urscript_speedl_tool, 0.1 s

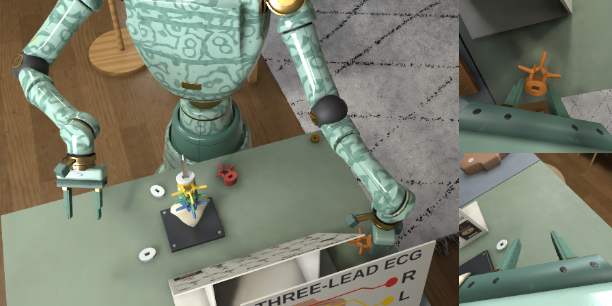R -360 1074 627, -3 77 -64, -100 0 4, 61. L 372 1167 598, 1 100 2, 11 -2 99, 43. Base. Camera 1218, 0 80 60, 100 0 0

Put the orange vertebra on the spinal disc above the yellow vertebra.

speedl(in_tool([0.000, 0.000, 0.000, 0.00, 0.00, 0.00]), a=5) # right
rq_move(114) # right
speedl(in_tool([0.000, 0.000, 0.000, 0.00, 0.00, 0.00]), a=5) # left
rq_move(178) # left
set_base([0.000, 0.000, 0.00])
